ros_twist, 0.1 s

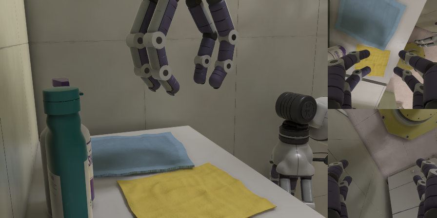R 397 -259 514, 0 0 -100, 0 100 0, 202, tips 29 -117 235, 29 116 235, -29 116 235, -29 -116 235. L 684 99 984, -1 0 -100, -73 -69 1, 86, tips 29 62 235, 29 -50 235, -29 -50 235, -29 50 235. Camera 625 716 1063, 16 -96 -22, -99 -16 -2

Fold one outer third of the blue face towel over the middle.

right_twist: {linear: {x: 0.000, y: 0.000, z: 0.000}, angular: {x: 0.00, y: 0.00, z: 0.00}}
right_gripper: {position: 0.202}
right_thumb: {thumb_x: 0.000, thumb_y: 0.000, thumb_z: 0.000}
right_index: {index_x: 0.000, index_y: 0.000, index_z: 0.000}
right_middle: {middle_x: 0.000, middle_y: 0.000, middle_z: 0.000}
right_ring: {ring_x: 0.000, ring_y: 0.000, ring_z: 0.000}
left_twist: {linear: {x: 0.032, y: -0.156, z: -0.054}, angular: {x: 0.00, y: -0.07, z: -0.60}}
left_gripper: {position: 0.064}
left_thumb: {thumb_x: 0.000, thumb_y: -0.039, thumb_z: 0.000}
left_index: {index_x: 0.000, index_y: 0.046, index_z: 0.000}
left_middle: {middle_x: 0.000, middle_y: 0.046, middle_z: 0.000}
left_ring: {ring_x: 0.000, ring_y: -0.046, ring_z: 0.000}
